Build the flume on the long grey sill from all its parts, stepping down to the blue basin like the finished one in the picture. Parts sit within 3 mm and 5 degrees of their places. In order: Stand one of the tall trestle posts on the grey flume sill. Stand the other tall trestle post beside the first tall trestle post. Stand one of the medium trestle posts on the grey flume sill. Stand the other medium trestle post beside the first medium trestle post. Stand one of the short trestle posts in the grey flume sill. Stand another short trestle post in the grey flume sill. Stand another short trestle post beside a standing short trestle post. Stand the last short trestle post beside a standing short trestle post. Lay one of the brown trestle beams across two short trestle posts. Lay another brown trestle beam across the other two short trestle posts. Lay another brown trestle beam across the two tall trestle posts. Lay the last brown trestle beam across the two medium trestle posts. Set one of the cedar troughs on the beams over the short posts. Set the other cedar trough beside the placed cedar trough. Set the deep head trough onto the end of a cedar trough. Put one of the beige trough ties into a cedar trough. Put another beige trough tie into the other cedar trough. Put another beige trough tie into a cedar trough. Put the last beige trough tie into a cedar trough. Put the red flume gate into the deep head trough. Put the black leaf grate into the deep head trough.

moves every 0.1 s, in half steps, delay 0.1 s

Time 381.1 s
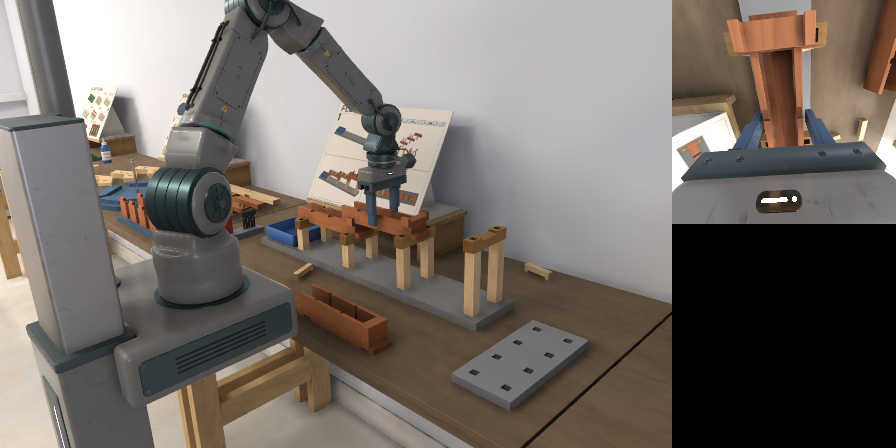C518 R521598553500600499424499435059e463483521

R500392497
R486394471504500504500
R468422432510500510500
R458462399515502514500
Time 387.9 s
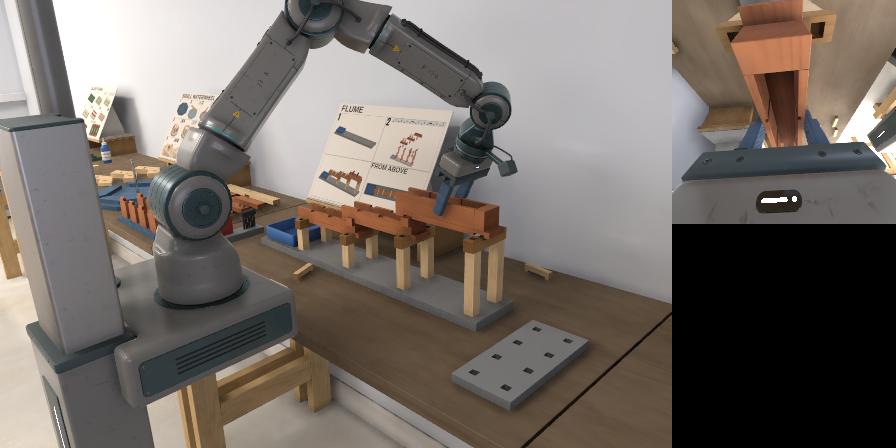C518 R551586519473591530424499435049e490489504

R499512499
R500512500
R500510500
R500506500
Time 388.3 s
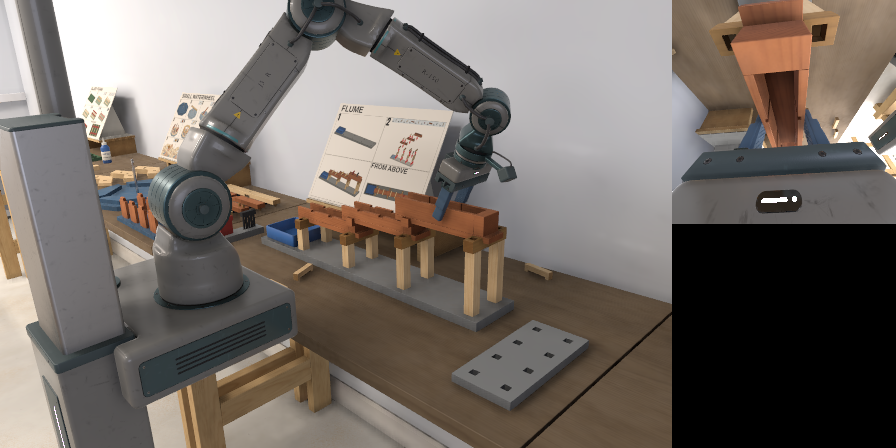C518 R551588519473591530424499435049e491489504

hold
hold
R500500500
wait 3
R500500500500500500510
hold
hold
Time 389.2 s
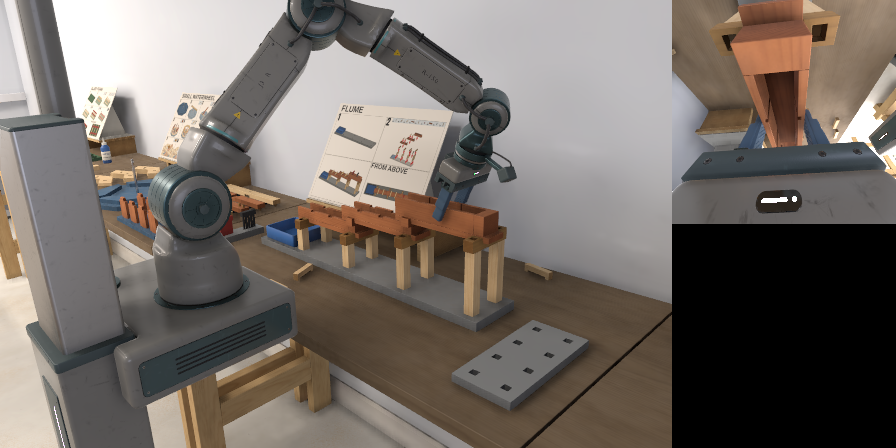C518 R551588519473591530424499435059e491489504

hold
R500492500
R500476500
R500448500
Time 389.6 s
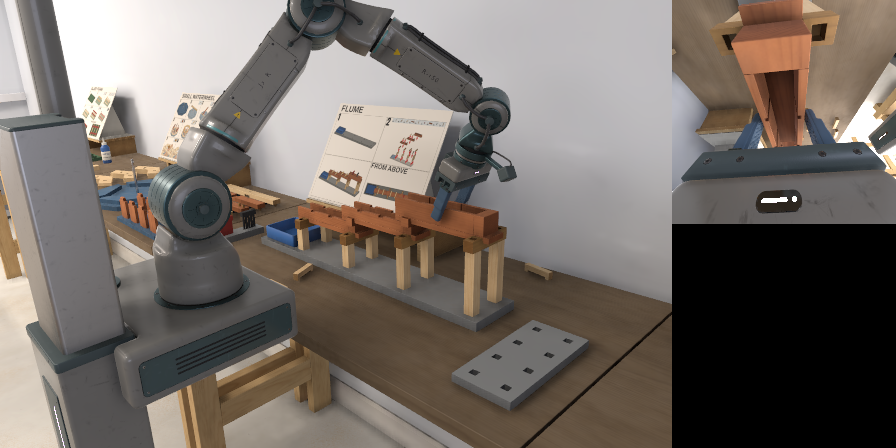C518 R551586519473591530424499435059e490489504

R500414500
R509396503497494497500
R530404512493480493500
R554432524488462489500
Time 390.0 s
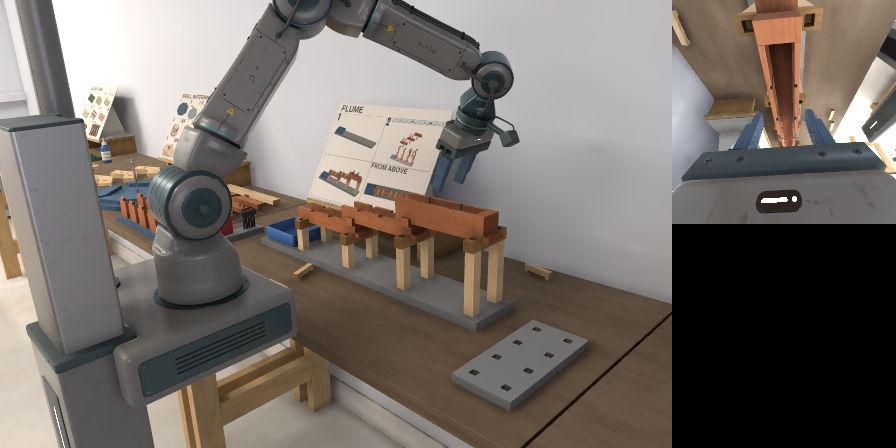C518 R553568520474593527428500431059e485485502

R576468533485448483500
R587504539485440478526
R592536540487438473500
R592562540489440473500
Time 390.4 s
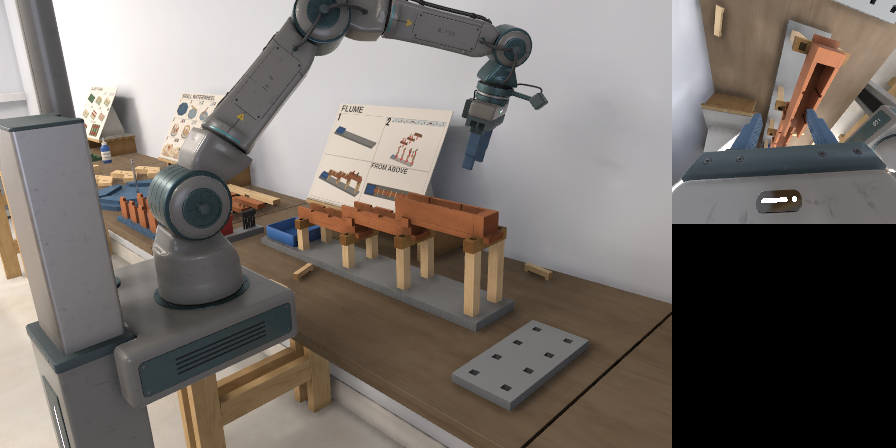C518 R570566527481598508460499408085e495495508

R587584539494442475500
R583598537496446475500
R580604537499448475500
R580604540501448476500
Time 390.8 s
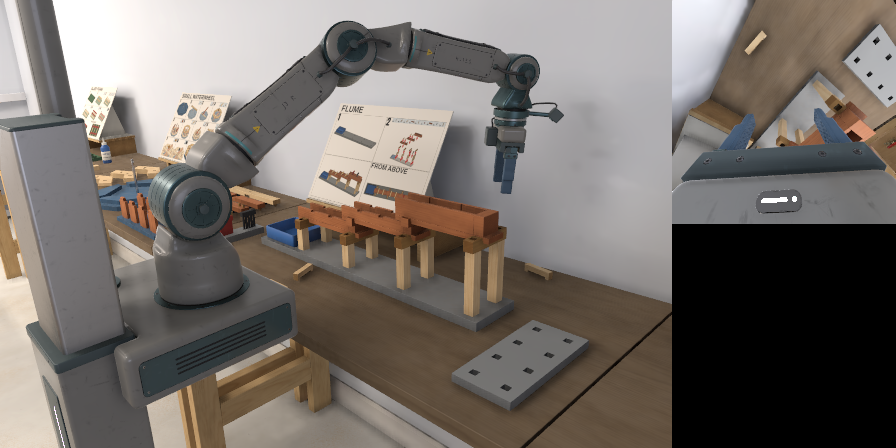C518 R587584535496600499498499400085e505510514

R582604539504448476500
R582606539505448474500
R579604539508448474500
R570606536509454479500
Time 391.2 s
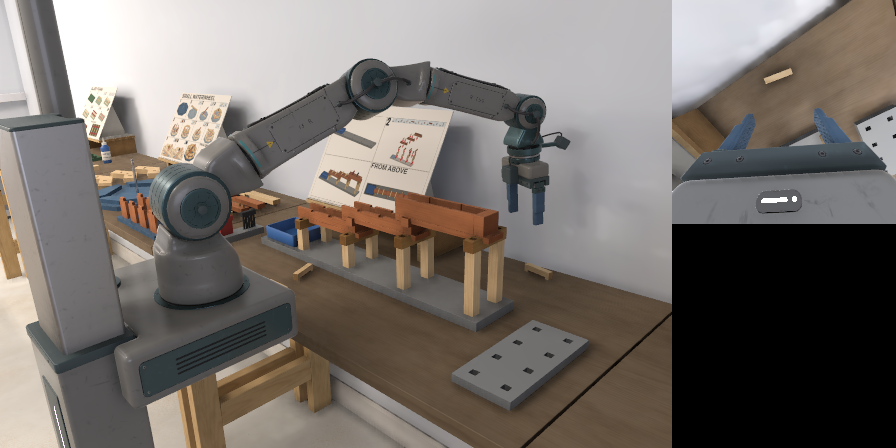C518 R603604543511599503534499406085e514527515

R553612528507466484500
R532608516504480490500
R513586510
R504558501
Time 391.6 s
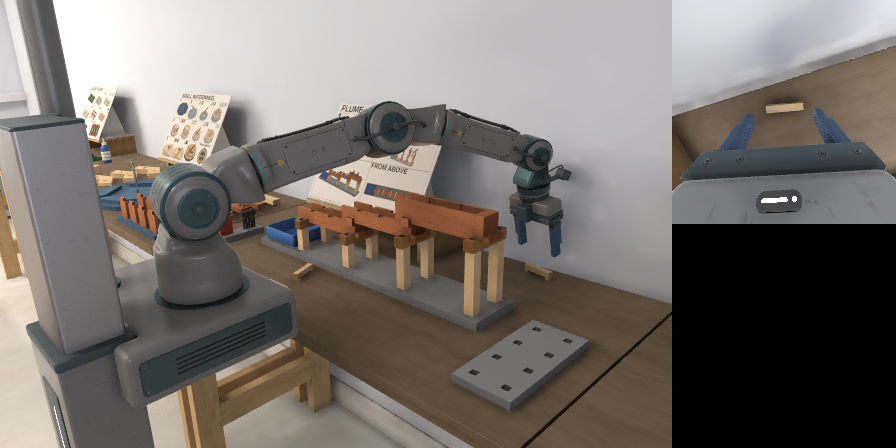C518 R610625547517598509549499413085e519544514

R501534499
R500518500
R500510500
R500506500
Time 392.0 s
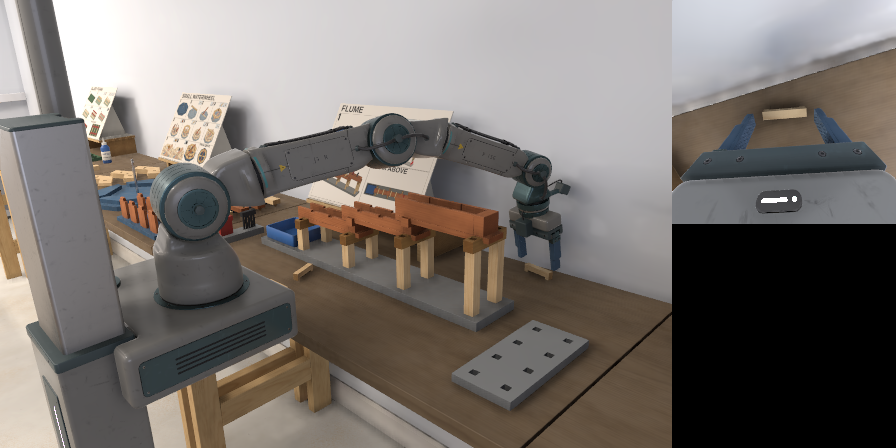C518 R610630547518598509549499413085e520547514

hold
hold
hold
R501514499
R503528497
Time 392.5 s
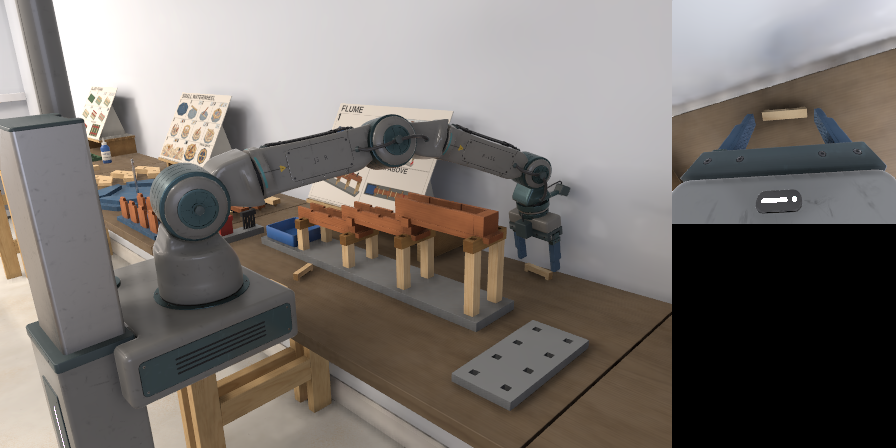C518 R610631547518598509549499413085e520548514

R503532497
R500524500
R499514501
R499510501
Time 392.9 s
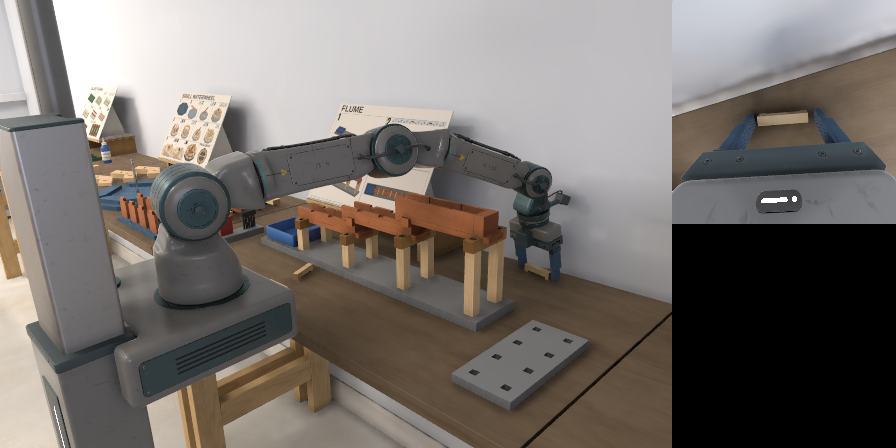C518 R611636546518598509549499413085e521552513

hold
hold
R500500500500500500472
hold
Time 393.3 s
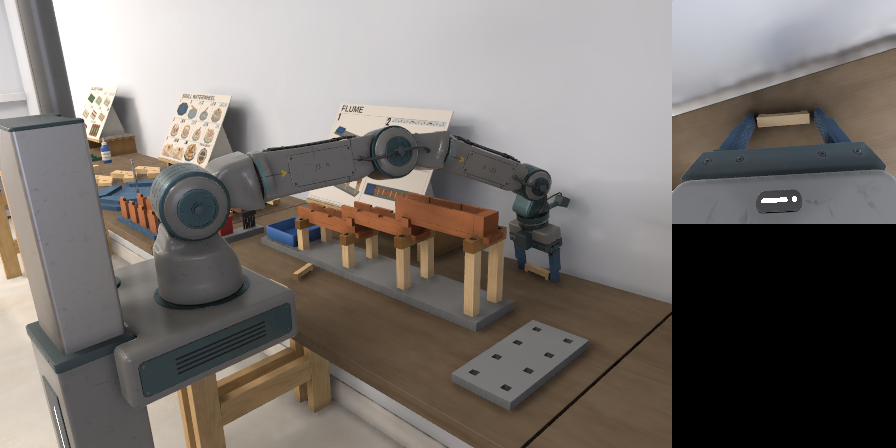C518 R611637546518598509549499413085e521553513

hold
hold
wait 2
R494478500500502500500
R486456500500506500500
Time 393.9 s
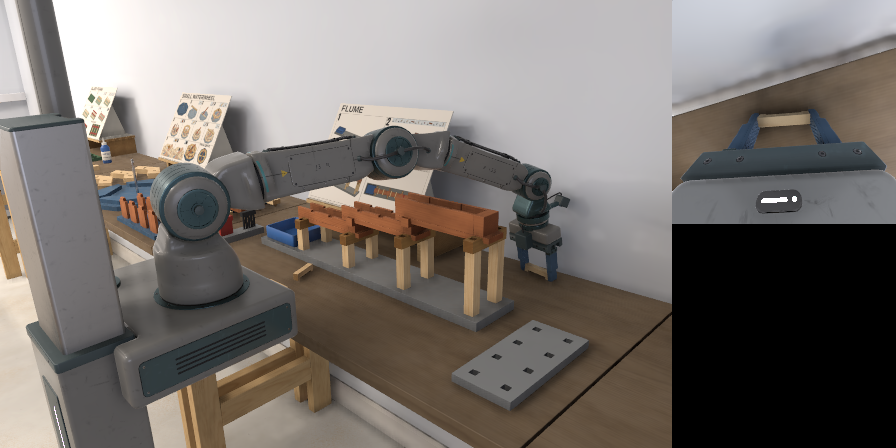C518 R611637546518598509549499413068e520551514

R461432507501518499500e466394533
R431424509500532500500
R410416517500542500500
R401418520499544501500
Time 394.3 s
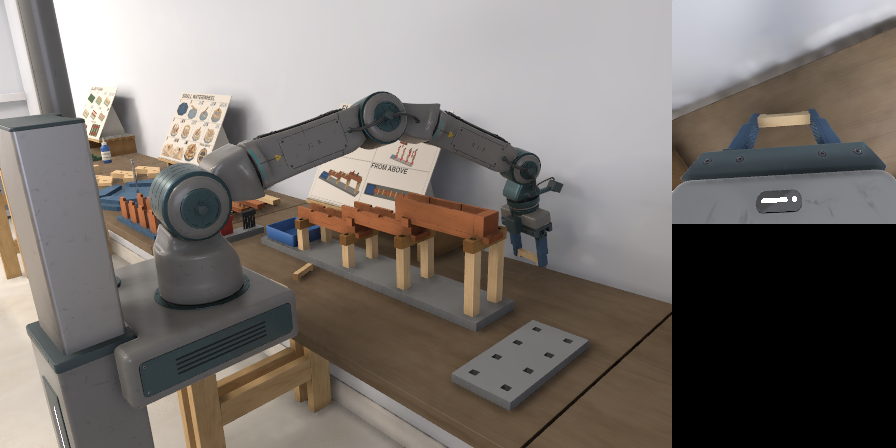C518 R601623548520598507535500406068e510527521

R400420524499546501500
R400422527499546501500
R399420528499546501500
R400422527499546501500
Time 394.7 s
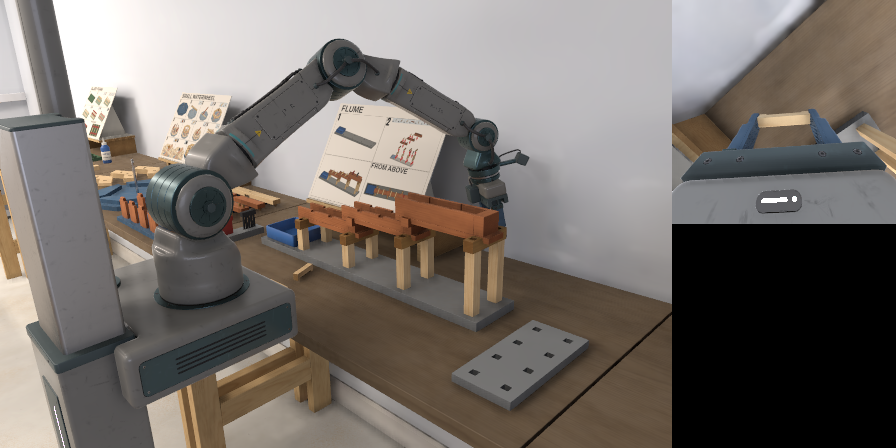C518 R581607553521598500503500400068e491508530

R400420527499546501500
R399420522499546501500
R397420515499546501500
R397422507499548501500
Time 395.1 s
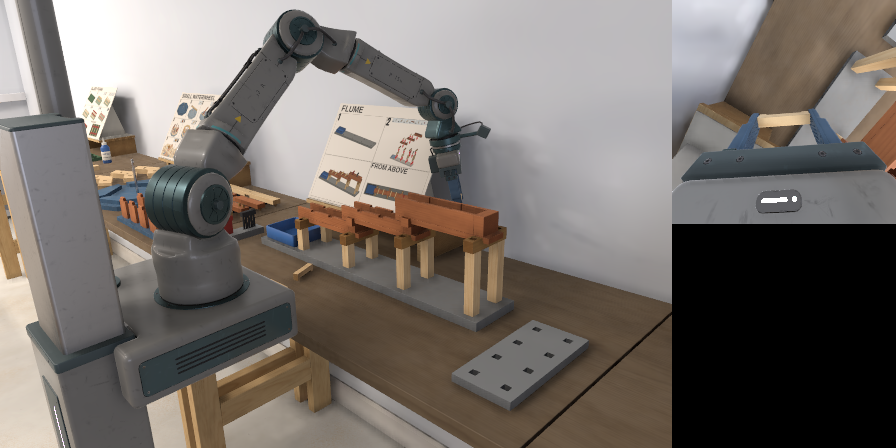C518 R561590558520598494471500404068e471495533

R394434496499550501500
R388456485499550501500e406458491
R392504472499548501500e418472497
R403544466499544501500e436488503
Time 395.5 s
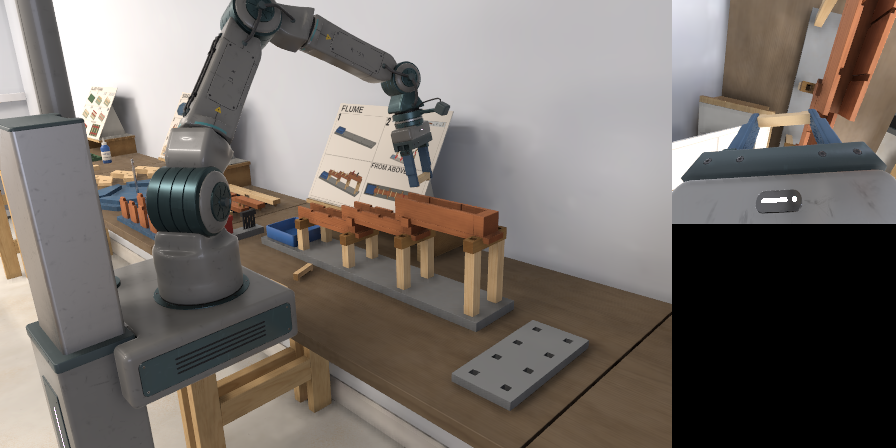C518 R539579556517598488441500419068e452487531

R428562468499532501500
R453552477499520501500
R474536487500512500500
R487524493
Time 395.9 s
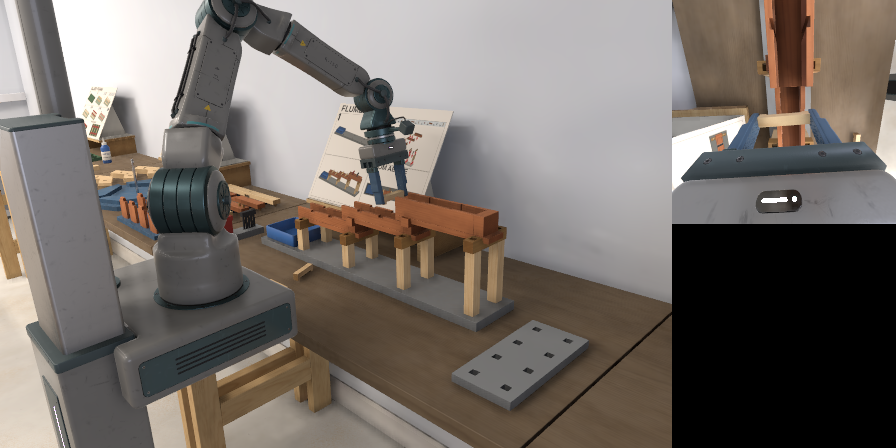C518 R525590550514598484426499433068e447487533

R496512499500502500500
R499504499
hold
hold
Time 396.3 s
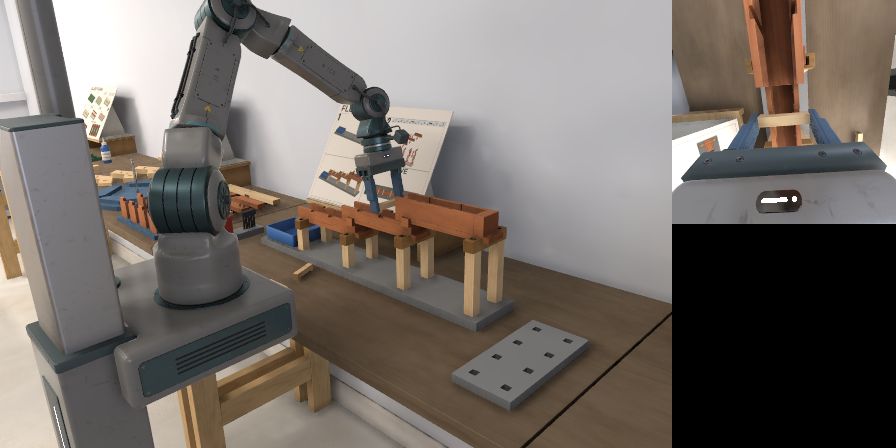C518 R524592550513598484424500435068e447487534

hold
R500502500
R500506500
R500510500
R501512499499502499500
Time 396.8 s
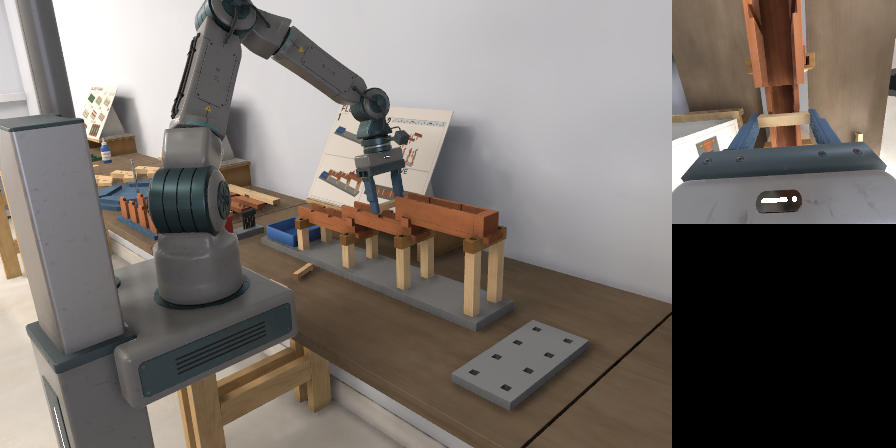C518 R524593550513598484424499435068e447488534

R501512499
R500512500
R500512500
R500512500
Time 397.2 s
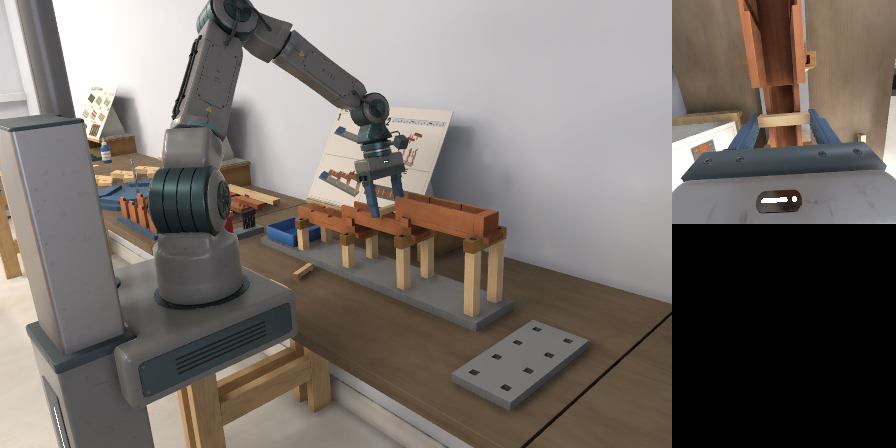C518 R524596550514598483424500435068e447489535

R500512500
R500508500
hold
R500500500
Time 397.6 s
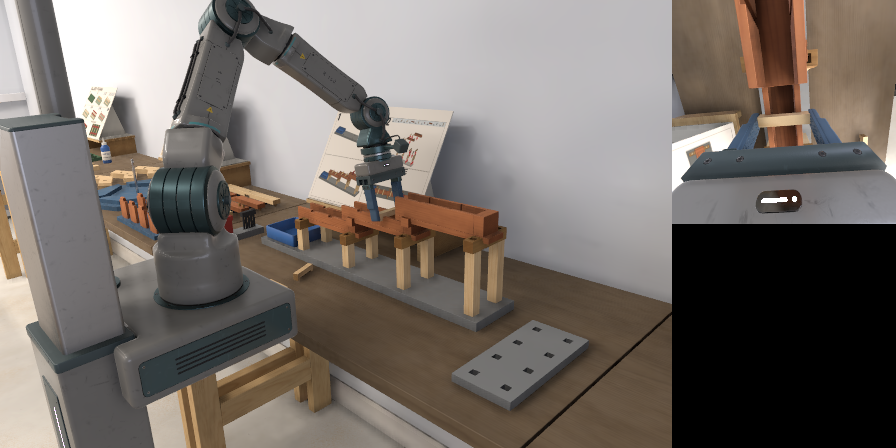C518 R524597550514598483424500435068e448490536

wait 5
R500500500500500500511
hold
hold
hold
R501494499
R501476499
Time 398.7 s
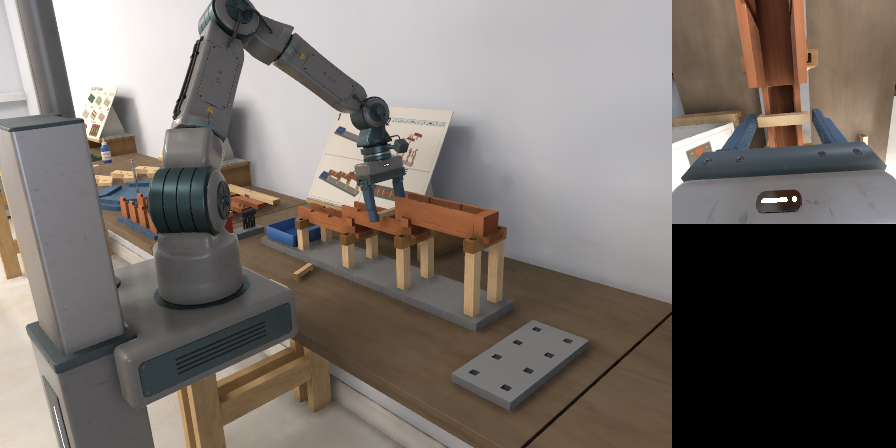C518 R524597550514598483424500435079e448490536

R497452500
R484422499
R465410497503498503500
R425440489506500506500
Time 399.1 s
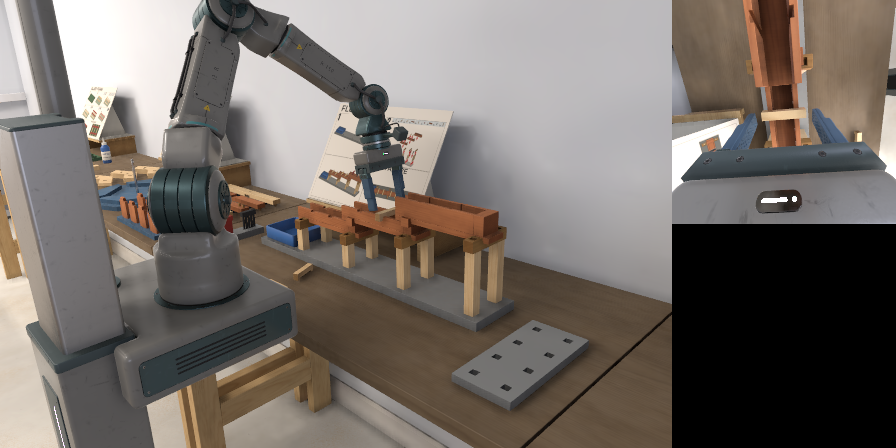C518 R523586550514598483424500435079e443483528

R391486485506500508500
R374522485506500508500
R375540486509498508460
R386562486509500508460
